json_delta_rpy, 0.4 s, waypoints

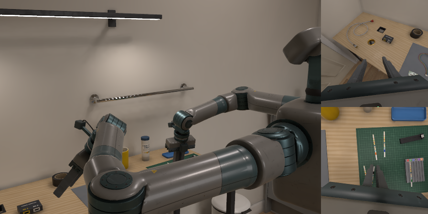R 651 -54 34, 22 -10 -97, -39 -92 1, 11. L 593 543 186, 56 32 -77, 50 -87 0, 60. Camera -246 976 639, 68 -70 -22, -72 -70 -1

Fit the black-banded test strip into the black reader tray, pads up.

{"right": {"position": {"x": 4.8, "y": -1.8, "z": -20.6}, "rotation": {"roll": 5.3, "pitch": 11.3, "yaw": 0.5}}, "left": {"position": {"x": 0.0, "y": 0.0, "z": -0.1}}}
